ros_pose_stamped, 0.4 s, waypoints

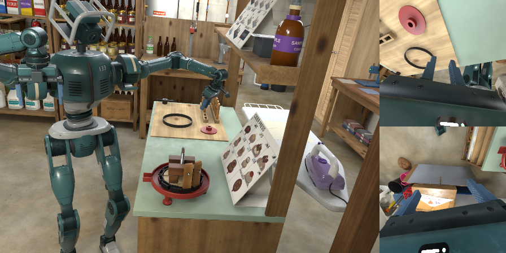R 372 -239 409, 0 0 -100, 26 97 0, 110. L 192 609 211, -32 -15 -94, 40 -92 1, 31. Base. Camera 1443 -400 798, -73 54 -41, 56 82 9
right_pose: {position: {x: 0.3722, y: -0.2388, z: 0.4085}, orientation: {x: -0.130, y: -0.991, z: 0.001, w: 0.001}}
right_gripper: {position: 0.1100}
left_pose: {position: {x: 0.1918, y: 0.6091, z: 0.2112}, orientation: {x: 0.963, y: 0.201, z: -0.174, w: 0.039}}
left_gripper: {position: 0.0308}
base: {forward: 0.0000, left: 0.0000, turn_left: 0.000}

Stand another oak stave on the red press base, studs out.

left_pose: {position: {x: 0.0759, y: 0.7061, z: 0.2126}, orientation: {x: 0.981, y: 0.012, z: -0.196, w: -0.001}}
left_gripper: {position: 0.0331}
base: {forward: 0.0001, left: 0.0000, turn_left: 0.000}
